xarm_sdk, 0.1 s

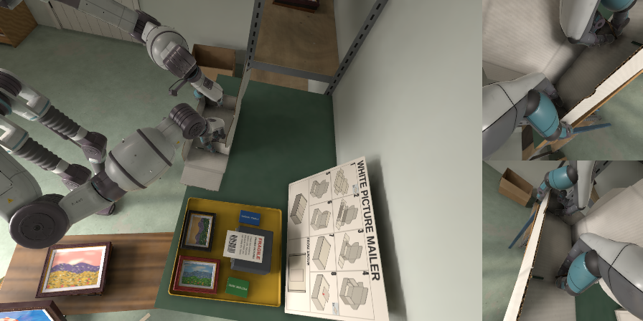R 746 -24 872, 22 -15 -96, 41 91 -5, 0, tips 20 39 153, 27 57 151, 8 58 77. L 680 176 889, -11 36 -93, -99 2 12, 32, tips 22 -21 153, 22 -93 154, 9 -54 93. Base. Camera 819 -557 1692, 4 51 -86, 98 14 12
right.set_servo_cartesian([746.2, -23.7, 871.7, -177.1, 15.0, 156.5])
right.set_gripper_position(0)
right.move_thumb(19.9, 39.2, 152.7)
right.move_index(26.5, 56.9, 151.0)
right.move_middle(8.4, 57.7, 77.2)
left.set_servo_cartesian([680.2, 175.9, 889.4, 172.4, 20.9, -93.8])
left.set_gripper_position(227)
left.move_thumb(21.6, -21.5, 153.4)
left.move_index(21.6, -92.9, 154.3)
left.move_middle(8.8, -54.4, 92.9)
base.move(0.0, 0.0, 0.0)

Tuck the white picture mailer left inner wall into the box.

right.set_servo_cartesian([745.7, -28.8, 840.7, -177.4, 13.9, 156.5])
right.move_thumb(23.3, 54.6, 148.7)
right.move_index(27.1, 53.8, 149.9)
right.move_middle(8.4, 55.8, 78.3)
left.set_servo_cartesian([685.3, 183.4, 886.5, 172.3, 21.6, -93.8])
left.set_gripper_position(235)
left.move_thumb(21.6, -21.7, 153.4)
left.move_index(19.6, -95.8, 154.3)
left.move_middle(8.9, -54.5, 93.1)
